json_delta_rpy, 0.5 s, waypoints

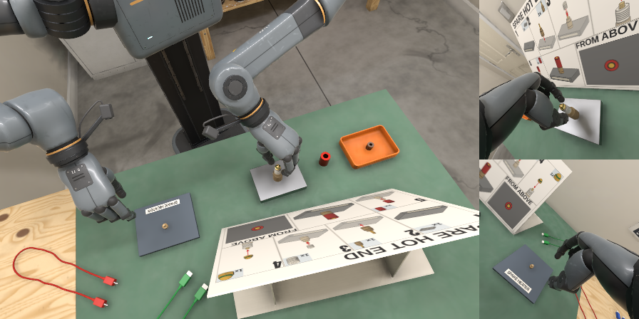R 482 -306 144, 5 -1 -100, 100 -8 5, 24, tips 17 18 123, 26 74 125, 6 44 75, -13 41 67. L 559 27 88, 5 2 -100, -90 -43 -5, 12, tips 16 -26 124, 25 -66 125, 6 -44 75, -13 -40 66. Base. Camera 782 -133 653, -45 14 -88, 50 86 -11

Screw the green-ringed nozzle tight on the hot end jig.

{"right": {"position": {"x": 0.1, "y": -0.2, "z": -0.2}, "thumb": {"thumb_x": 0.1, "thumb_y": 0.1, "thumb_z": 0.0}, "index": {"index_x": -0.2, "index_y": 0.1, "index_z": 0.0}, "middle": {"middle_x": 0.0, "middle_y": 0.0, "middle_z": 0.1}, "ring": {"ring_x": -0.2, "ring_y": 0.0, "ring_z": 0.1}}, "left": {"position": {"x": 1.2, "y": -2.0, "z": -1.3}, "rotation": {"roll": 0.0, "pitch": 0.0, "yaw": -1.2}, "grip": 0.03, "thumb": {"thumb_x": 1.0, "thumb_y": -6.0, "thumb_z": 0.0}, "index": {"index_x": 0.0, "index_y": 5.0, "index_z": 0.0}, "middle": {"middle_x": 0.0, "middle_y": 0.0, "middle_z": -0.6}, "ring": {"ring_x": -0.2, "ring_y": 0.1, "ring_z": -0.7}}}
